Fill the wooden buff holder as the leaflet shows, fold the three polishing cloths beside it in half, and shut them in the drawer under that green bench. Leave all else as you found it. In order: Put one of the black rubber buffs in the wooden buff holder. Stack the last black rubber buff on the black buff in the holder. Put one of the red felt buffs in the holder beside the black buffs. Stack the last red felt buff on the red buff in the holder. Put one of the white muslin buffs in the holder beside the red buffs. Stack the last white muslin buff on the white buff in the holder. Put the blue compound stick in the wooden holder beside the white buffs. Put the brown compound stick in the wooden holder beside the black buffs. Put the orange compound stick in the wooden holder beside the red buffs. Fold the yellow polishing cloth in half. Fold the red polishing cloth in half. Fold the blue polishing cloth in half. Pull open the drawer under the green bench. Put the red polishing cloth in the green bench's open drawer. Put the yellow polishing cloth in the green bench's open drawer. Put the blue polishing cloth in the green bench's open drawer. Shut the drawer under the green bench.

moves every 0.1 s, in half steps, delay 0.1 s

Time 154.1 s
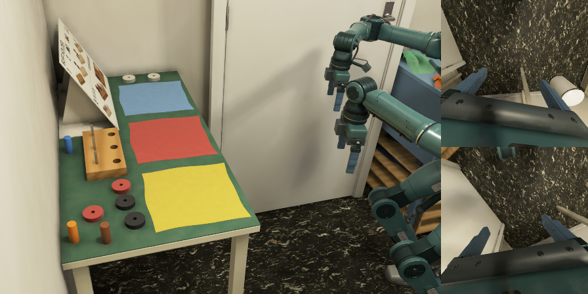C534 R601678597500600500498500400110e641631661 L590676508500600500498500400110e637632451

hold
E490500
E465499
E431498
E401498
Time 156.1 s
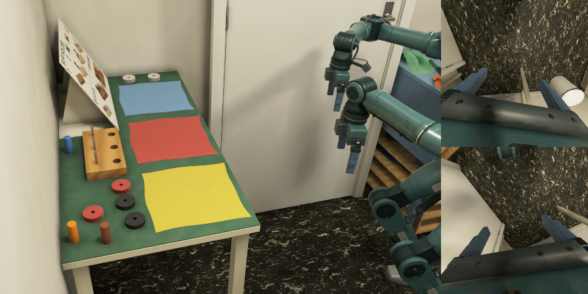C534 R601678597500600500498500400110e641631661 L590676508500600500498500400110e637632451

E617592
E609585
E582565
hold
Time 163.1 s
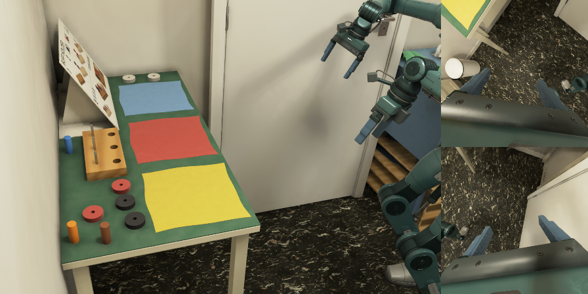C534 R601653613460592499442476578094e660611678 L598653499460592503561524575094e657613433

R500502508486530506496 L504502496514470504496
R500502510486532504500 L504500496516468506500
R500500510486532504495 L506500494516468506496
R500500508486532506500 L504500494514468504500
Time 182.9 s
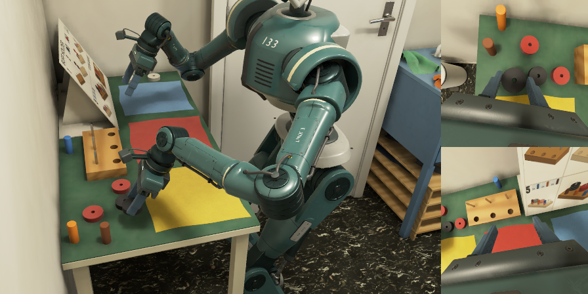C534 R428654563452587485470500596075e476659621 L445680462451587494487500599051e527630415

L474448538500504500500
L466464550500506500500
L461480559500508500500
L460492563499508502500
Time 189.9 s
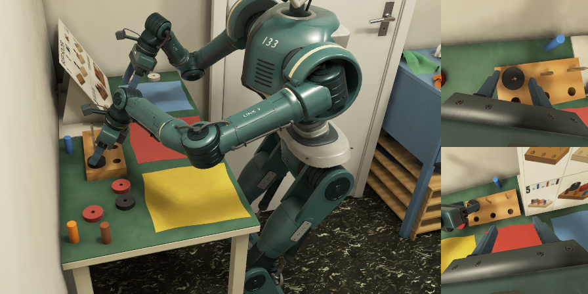C534 R428654563452587485470500596075e476659621 L412681513450586503504500600061e490632456

L520456483
L528464469
L533482456
L535498448
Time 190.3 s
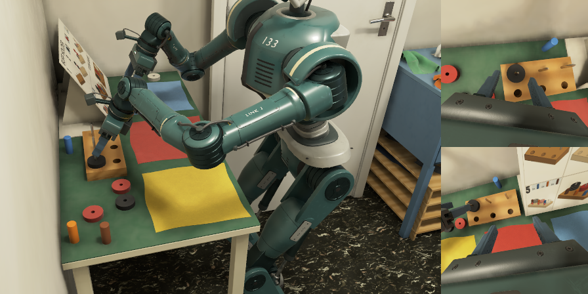C534 R428654564452587485470500596075e476659621 L417673508449586502504500600061e493630448

L536508446
L536510446
L536510446
L534510446
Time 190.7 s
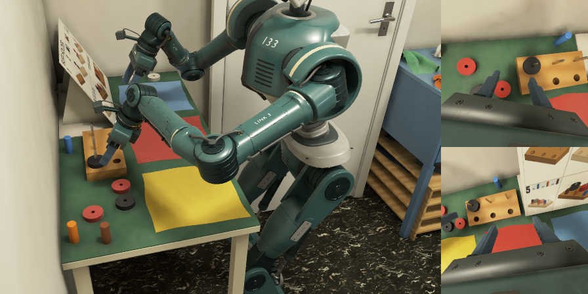C534 R428654563452587485470500596075e476659621 L425674497449586502504500600061e501631436

L534510444
L534512446
L535518448
L532524451
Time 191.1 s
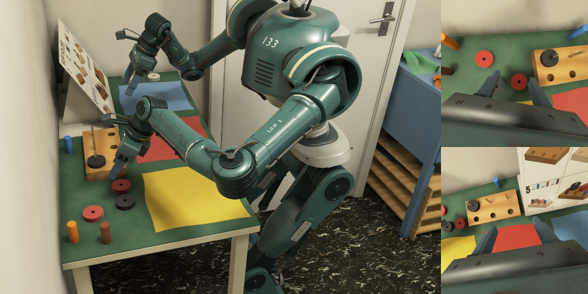C534 R428654563452587485470500596075e476659621 L432677485449586503504499600061e511632426

L521538465
L513554477
L507554492
L503546497e506512502
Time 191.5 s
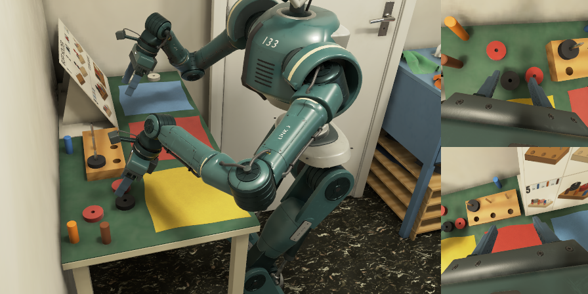C534 R428654564452587485470500596075e476659621 L437686478450586502504500600061e517635423

L500538500
L498530499
L500522500
L500514500
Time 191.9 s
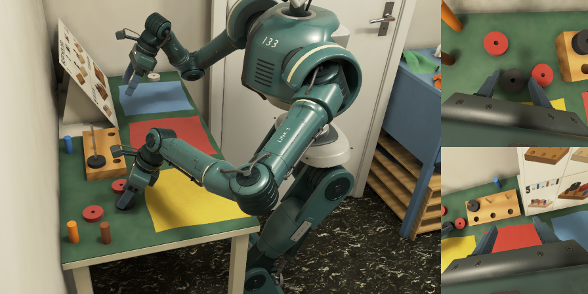C534 R428654563452587485470500596075e476659621 L437693478450586502504500600061e517637424

hold
hold
hold
L500500500500500500496
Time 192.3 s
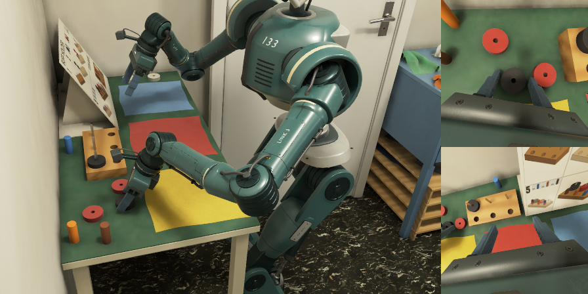C534 R428654563452587485470500596075e476659621 L437695478450586502504500600061e517638424

hold
L500500500500500500496
hold
L500500500500500500496
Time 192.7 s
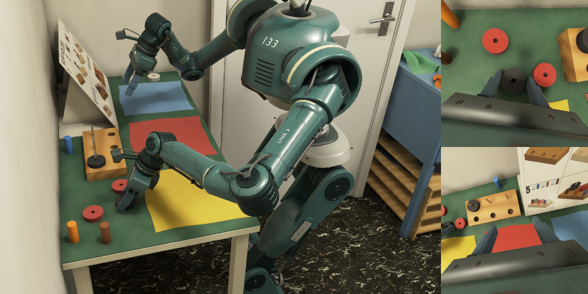C534 R428654563452587485470500596075e476659621 L437695478450586502504500600053e517638424

hold
L500500500500500500496
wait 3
L500492500
L499484502
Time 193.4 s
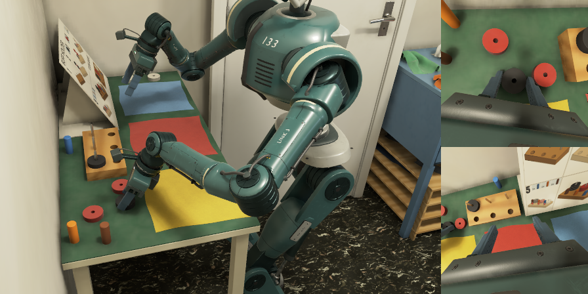C534 R428654563452587485470500596075e476659621 L437694478450586502504500600050e517638424

L499474502
L499466502
L497456501
L496448505
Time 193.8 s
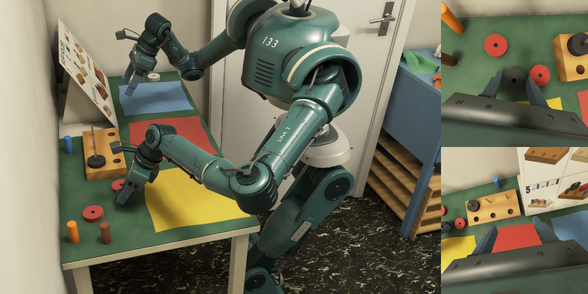C534 R428654563452587485470500596075e476659621 L436687478450586502504500600050e516635423

L491440510
L486438519
L475450532
L467464546
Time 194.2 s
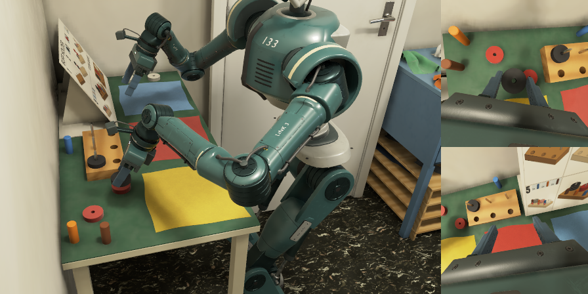C534 R428654563452587485470500596075e476659621 L433675482450586502504500600050e511630426

L461478553
L457490558e449490549
L455498557
L457500558500502500500
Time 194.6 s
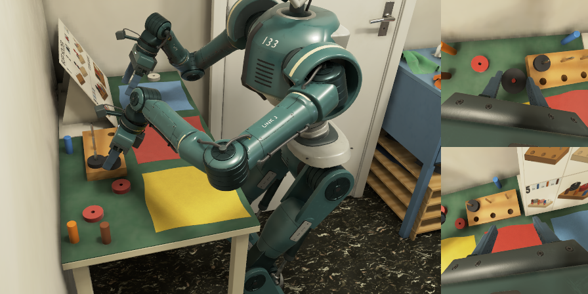C534 R428654564452587485470500596075e476659621 L424672494450587502504500600050e500629436

L457500558
L459500557
L464502549
L469504541
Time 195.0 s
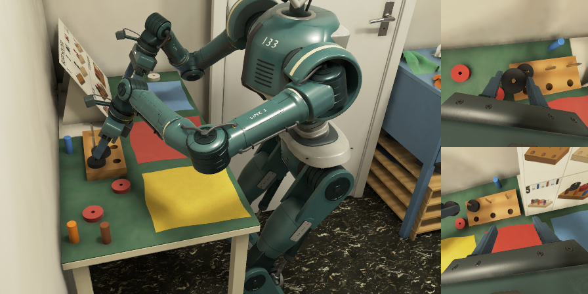C534 R428654564452587485470500596075e476659621 L415672506450587503505500600050e492628449

L475506532
L482506526
L486506517
L490504512
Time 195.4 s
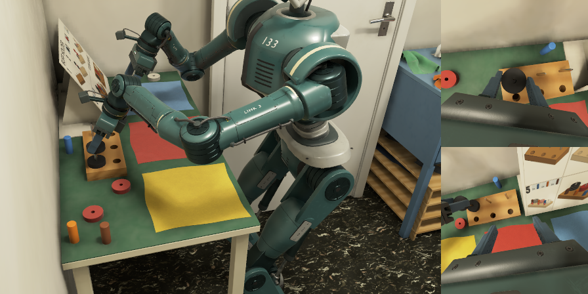C534 R428654564452587485470500596075e476659621 L411674512450587503505500600050e489629455

hold
L499500502
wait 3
L500502500
L498504499
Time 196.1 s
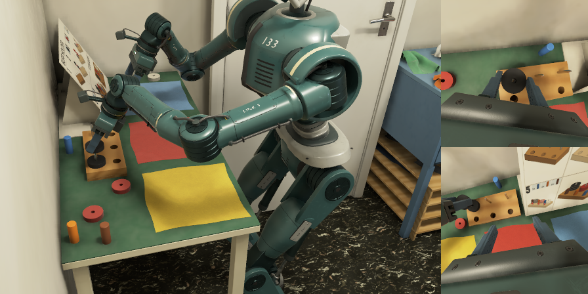C534 R428654564452587485470500596075e476659621 L410674513450587503505500600050e489629456

L497506501
L499506502
L499508502
L500510500
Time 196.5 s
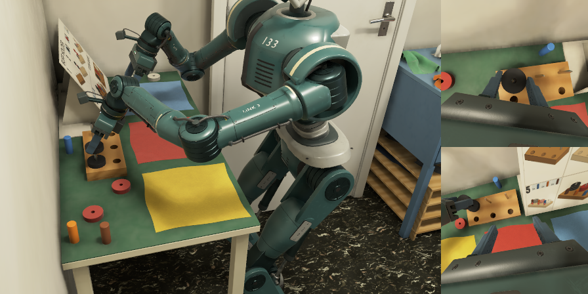C534 R428654564452587485470500596075e476659621 L410675513450586503505500600050e489629457

L500510500
L500512500
L500512500
L500512500
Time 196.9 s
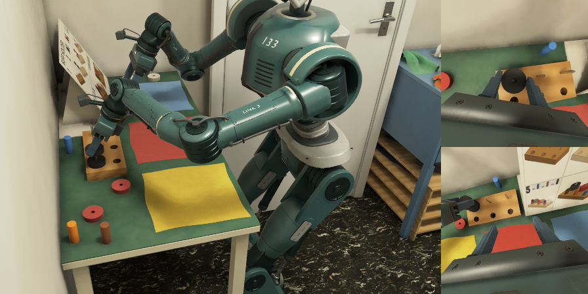C534 R428653563452587485470500596075e476659621 L410677513450587503505500600050e489630457

L499512502
L499512502
L499510502
L499510502
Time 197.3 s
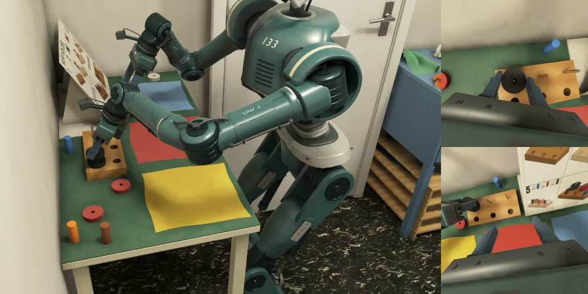C534 R428654563452587485470500596075e476659621 L410680513450587502505500600050e490631457

L499512502
L499514502
L499512502
L499510502
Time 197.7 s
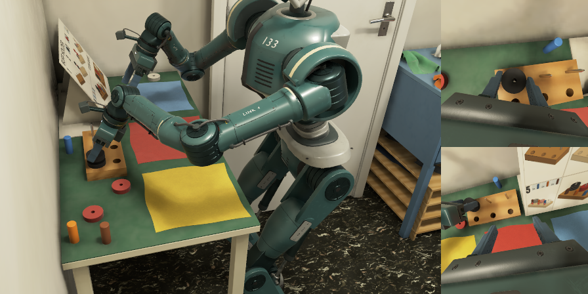C534 R428654563452587485470500596075e476659621 L410682513450587502505500600050e490633458

L499508502
L499506502
L499504502
L499504502
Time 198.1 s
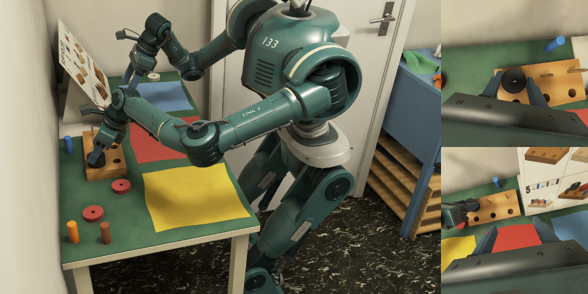C534 R428653563452587485470500596075e476659621 L410684513450586502505500600050e490633458

hold
L500500500
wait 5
L499500502500500500513
hold
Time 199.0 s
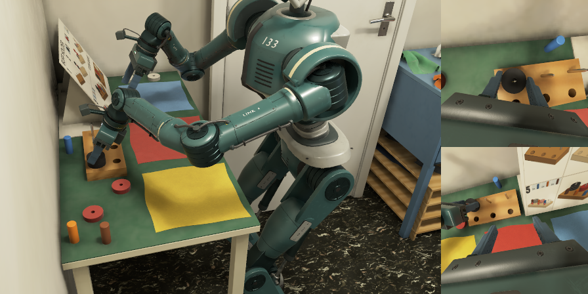C534 R428654563452587485470500596075e476659621 L410684513450587503505500600051e490633458

hold
hold
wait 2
L503494499
L505488497
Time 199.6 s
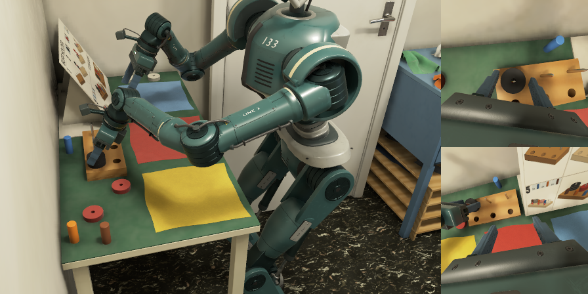C534 R428654564452587485470500596075e476659621 L410683513450587503505500600063e490633458

L509478499
L513472500
L518466497
L521464492
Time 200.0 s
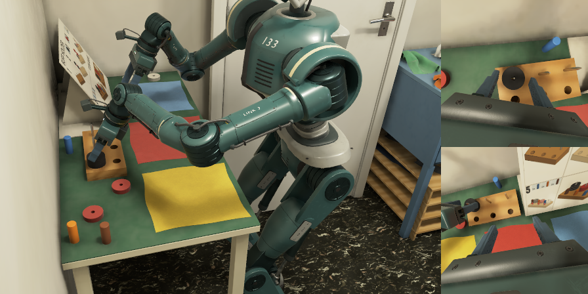C534 R428654564452587485470500596075e476659621 L412678513450586503505500600063e490631455

L529470480
L538480466
L543494457
L541506454
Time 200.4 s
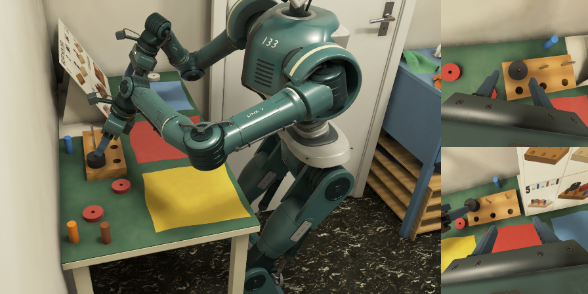C534 R428654563452587485470500596075e476659621 L419673507450586503505500600063e494630446

L541510454
L539512456
L536524459
L529538467
